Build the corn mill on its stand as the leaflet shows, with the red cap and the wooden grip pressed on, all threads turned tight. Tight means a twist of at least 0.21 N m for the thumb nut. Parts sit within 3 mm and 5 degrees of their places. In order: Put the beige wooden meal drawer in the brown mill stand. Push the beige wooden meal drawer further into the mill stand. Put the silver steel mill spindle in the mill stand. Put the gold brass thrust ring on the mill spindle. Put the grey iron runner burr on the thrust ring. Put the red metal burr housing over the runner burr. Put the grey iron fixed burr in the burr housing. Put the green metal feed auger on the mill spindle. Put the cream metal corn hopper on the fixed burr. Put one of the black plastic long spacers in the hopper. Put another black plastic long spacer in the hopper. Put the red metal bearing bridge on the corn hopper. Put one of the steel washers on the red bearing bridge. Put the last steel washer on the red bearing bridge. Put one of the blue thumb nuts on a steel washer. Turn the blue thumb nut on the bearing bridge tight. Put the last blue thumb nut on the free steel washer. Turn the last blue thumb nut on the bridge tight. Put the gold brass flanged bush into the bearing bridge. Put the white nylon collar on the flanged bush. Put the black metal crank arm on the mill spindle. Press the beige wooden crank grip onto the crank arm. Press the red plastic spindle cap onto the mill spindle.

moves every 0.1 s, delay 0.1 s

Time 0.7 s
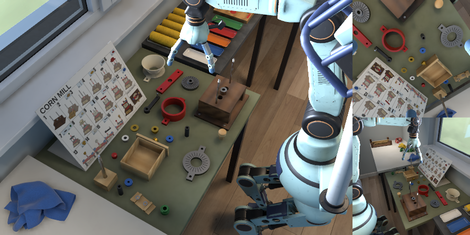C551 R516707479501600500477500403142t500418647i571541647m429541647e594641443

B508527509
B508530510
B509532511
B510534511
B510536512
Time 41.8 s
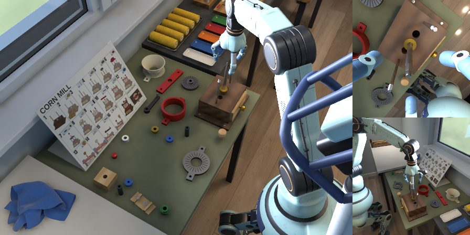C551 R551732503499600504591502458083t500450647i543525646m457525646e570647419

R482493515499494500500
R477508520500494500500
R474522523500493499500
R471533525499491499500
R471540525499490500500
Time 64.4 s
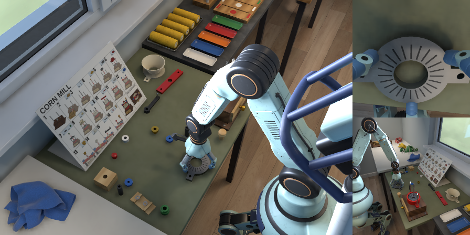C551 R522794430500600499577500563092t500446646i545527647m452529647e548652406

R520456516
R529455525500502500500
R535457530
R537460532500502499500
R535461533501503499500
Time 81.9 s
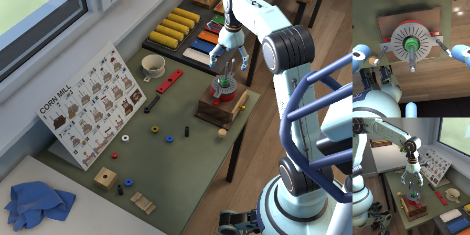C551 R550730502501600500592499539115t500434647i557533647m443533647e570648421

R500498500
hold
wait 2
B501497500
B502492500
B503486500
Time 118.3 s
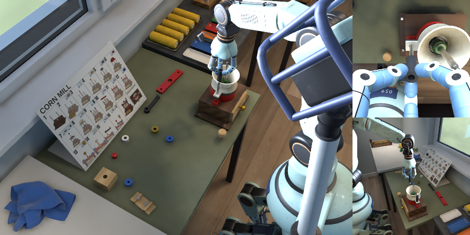C551 R542731488499600500586500551012t500486646i513507646m488507645e590639422

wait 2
R500505500
R500510500
R500515500499500501500
R500519500
R500521500
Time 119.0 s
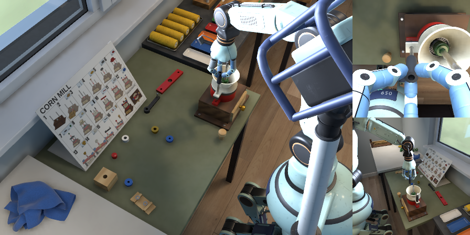C551 R542734488499600500586501551012t500486646i513507646m488507645e589640423

R500522500
R500518500
R500514500t500509495i490493494m509494495
R500507500t500503498i496497498m503498498
Rt500499500i501501500m499500500
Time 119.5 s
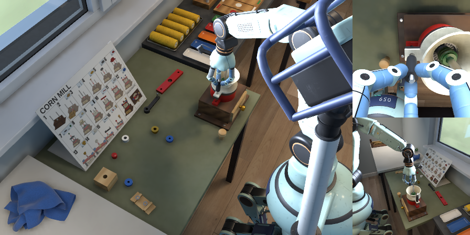C551 R542746489499600499586502551012t500486646i513507646m488507645e587641427

Rt500497500i503502500m497502500
Rt500497500
Ri502501500
Rt500498500
Rt500498500m499501500
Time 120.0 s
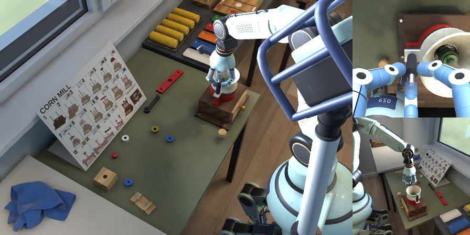C551 R542746489498600500586502551019t500483646i515509646m485508646e587641427

Ri501501501m499501501
hold
Rm499501501
Ri501501500
Rt500499501
R500498500
R500489500
R500479500
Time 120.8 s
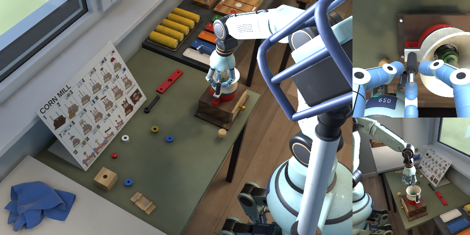C551 R542746488498600500586502551024t500480647i517510647m483510647e587641427

R499476502
R496479505500500499500
R491490510
R488501514500500499500
R488507515
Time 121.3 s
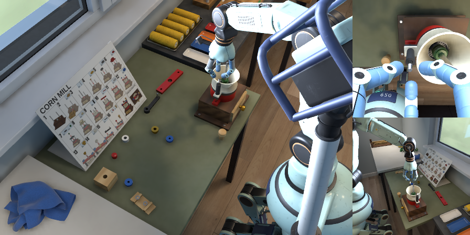C551 R540736491499600500586501551024t500480647i517510647m483510647e588641426

R490508513500500499500
R494505507
R498502502
hold
hold
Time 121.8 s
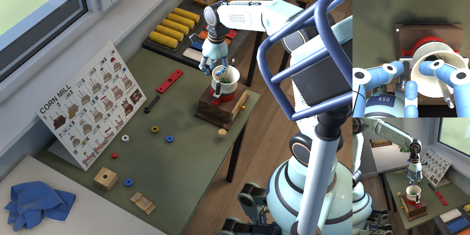C551 R536738496501600500586500551024t500480647i517510647m483510647e583643432

Rm499501500
Rt500491503i508504503m492505503
Rt500472506i525514506m475515506
Rt500450503i542524503m457524503
Rt500451498i546526498m454526498
Rt500466494i533519494m466519494
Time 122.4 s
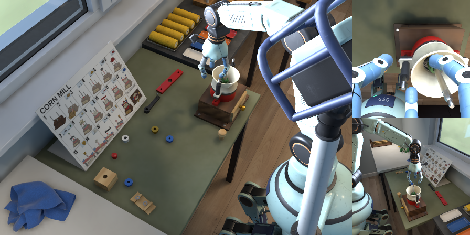C551 R536739496501600500586500551073t500454653i538522652m463522652e583643432

Rt500481495
Rt500491497
hold
R500498500t500506500i495498500m504498500
R500486501500501500500t500514500i489494500m510494500
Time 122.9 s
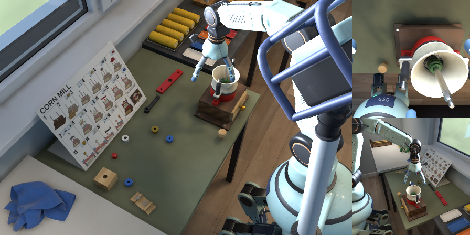C551 R536739496501600500586500551142t500417647i570540647m429541647e583643431

R497477504500503500500m510494500
R485487517500508500500t500510499i491495499m509495499
R472506531500514500500t500506500i491495500m509495500
R466525536500520500500t500505500i490494500m510495500
R466537533500524500500t500505500i489494500m510494500
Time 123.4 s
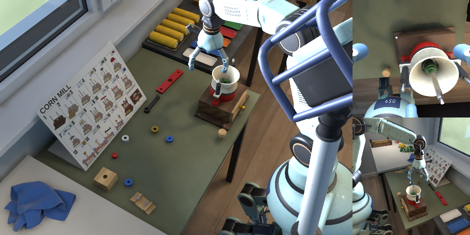C551 R530734503501600500592499540117t500433647i557533647m442533647e579646437

R467543530500528501500t500506500i490494500m510494500
R468545529501530501500t500507500i490494500m510494500
R468545530501530500500t500508500i490494499m510494500
R468544532501530501500t500509500i490494495m510494497
R468544532501529501500t500509500i490494491m510494493
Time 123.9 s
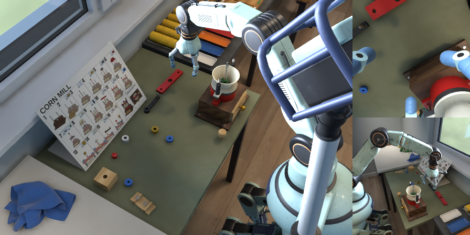C551 R514753518501600499600499495091t500441647i543525647m456526647e562665457

R470543531501526501500t500509500i494497494m509495491
R476542526501521501500t500509498i496498495m504498494
R483540520501517501500t500512493m502499497
R489533513501511501500i499499500
R495523507501506501500t500503501i495497497m506497497
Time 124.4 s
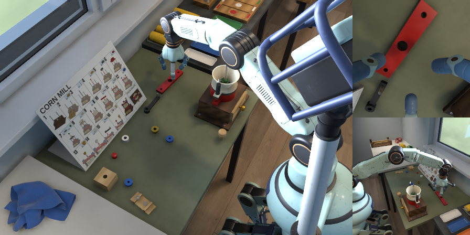C551 R498776534501600499586498449063t500455646i531518638m468518638e551693472

R498511503t500499501i500500499m500500499
R499503501t500503497i501500500m501500500
Rt500507495i497498499m503498499
Rt500502496i502501500m499501500
R500501500500501500500t500500498i501501500m498501500
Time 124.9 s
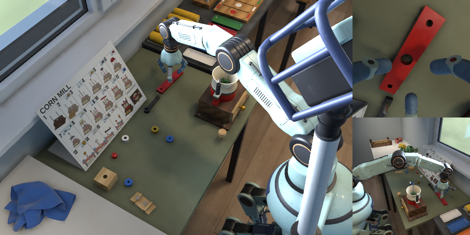C551 R496785537500600500582500442051t500465639i529516637m472517637e550698473

R500509500
R500518500
R500523499t500500499
R500523499
R500518500
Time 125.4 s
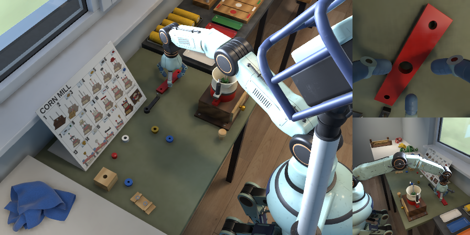C551 R496791537501600500581499442055t500464638i531518637m469518637e549701474

R501513500t500502498i498499497m503498497
R500507500t500503499i498498499m503498499
R500505500t500507498i491495497m509495497
Rt500502497i498499497m502499497
R501504500t500504498i494497497m505497497
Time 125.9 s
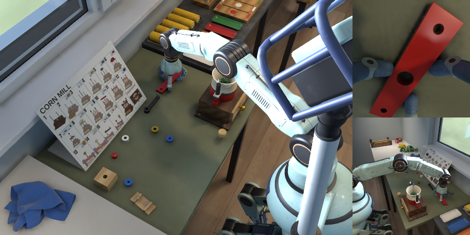C551 R496797537500600500581500442046t500468635i526515635m474515635e548705475

Rt500510496i488492493m512492493
Rt500512497i486491493m514491493
Rt500512497
Rt500517494i489489493m511489493
Rt500514496i495490496m506490496
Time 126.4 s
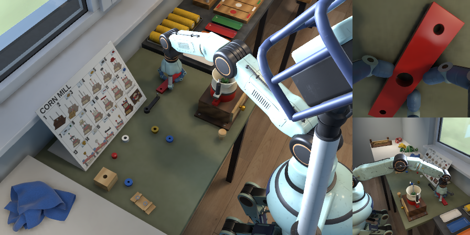C551 R496798537500600500581500442034t500469634i517514631m483514631e548705475

Rt500517491i494488494m506488494
Rt500515492i498489496m502489496
Rt500513492i501490497m500490497
Rt500512493i503491498m498491498
R500499499t500511494i504492499m496492499
R500488498i505492500m495492500
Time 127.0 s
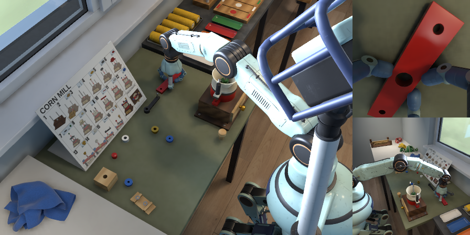C551 R496798537500600500581500442033t500468633i516513630m484513630e548705475

R502474497
R513461490500499500500t500513494i502491499m498491499
R525456483500498500500i501490498m499490498
R532455479500498500500t500514493
R535458477499498499500
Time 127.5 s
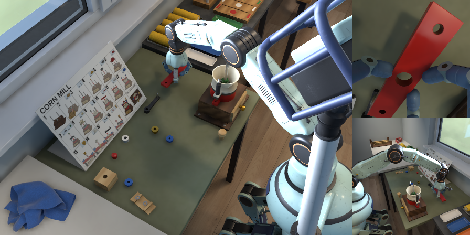C551 R502783533500600500582500443035t500468633i518513631m482513631e552688470

R538458477499498499500
R538458477499498499500
R538456476499497499500
R537457477499497499500
R535456479499497499500
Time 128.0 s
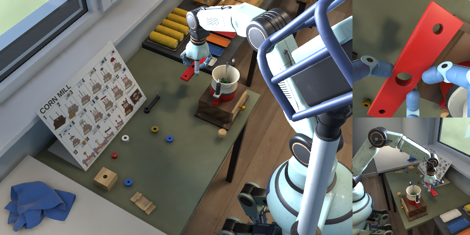C551 R524758519500600500585500447035t500468633i518513631m482513631e567661456

R535454479
R534453480499498499500
R533455480499498499500
R532465480499498499500
R531477480t500513493i502491498m498491498
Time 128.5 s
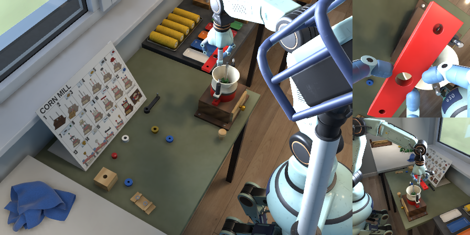C551 R541736509501600499587499450035t500468633i518513631m482513631e582646438

R524492485
R515503490
R507505496
R502501499
hold
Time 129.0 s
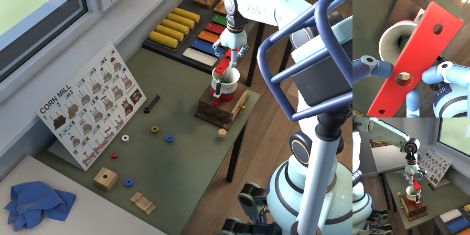C551 R552732502501600499587498451035t500468633i518513631m482513631e588641429

hold
R500503499499499498500
R500507498499499497500
R500512499499500498500
R500515500
R500516501
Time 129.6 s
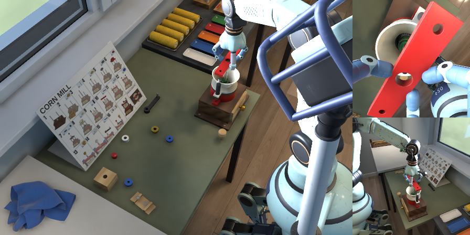C551 R552735501504600497587495452035t500468633i518513631m482513631e587642431

R501514501
R501508500
R500502500
hold
hold
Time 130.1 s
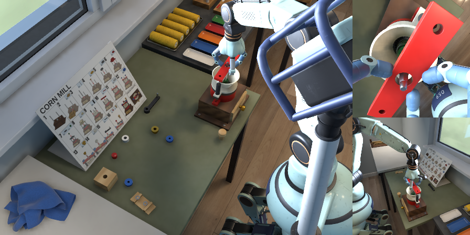C551 R553741501505600497587495452035t500468633i518513631m482513631e585643433

R500500500
R500502500
R500504500
R500504500500501500500
R500504500
hold
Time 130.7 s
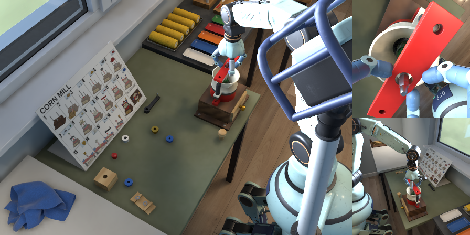C551 R553743502504600497587495451035t500468633i518513631m482513631e585643434

hold
hold
R501505499
R501511499500499500500
R500513499
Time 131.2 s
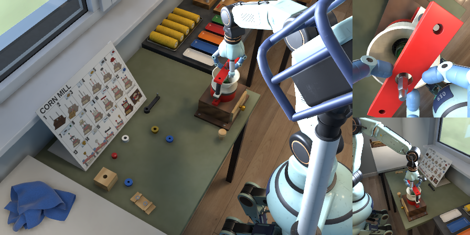C551 R553745501504600497587495451035t500468633i518513631m482513631e585643434

R500513500t500511495i499497499m501496499
R500509500t500504499i500498500m500498500
Rt500499502i501500500m499501500
Rt500496504i503501500m497501500
Rt500494507i505502500m495502500
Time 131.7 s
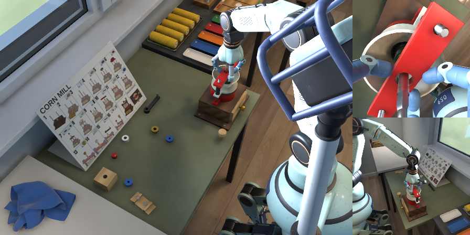C551 R553749501505600497587495452036t500467634i517514631m482514631e584644436

Rt500493507i513505505m487505505
Rt500499503i511504505m489504505
Rt500502498i508502504m492502504
Rt500505495
hold
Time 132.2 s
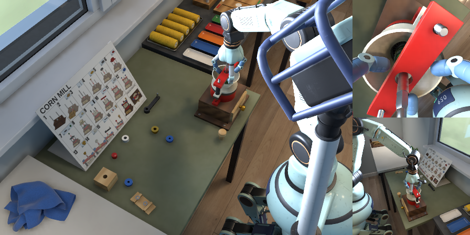C551 R553749501504600497587495452055t500463639i530518636m470518636e584644436

hold
hold
hold
R500490500t500503498i495497497m505497497
R499481498t500512497i490494497m510494497
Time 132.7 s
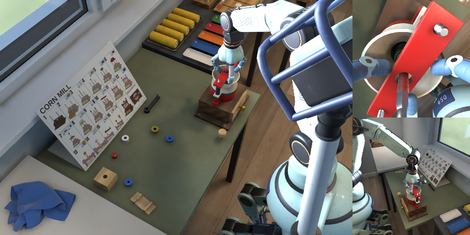C551 R553749501505600497587495452054t500465636i530518636m470517636e584644436

R497482487t500511497m510494497
R494485476t500509498i492495499m508496499
R491480469500498500500i495497499m505497499
R486475466499495500500i495497500m505497500
R476484465499490500500t500504499i498499498m502499498
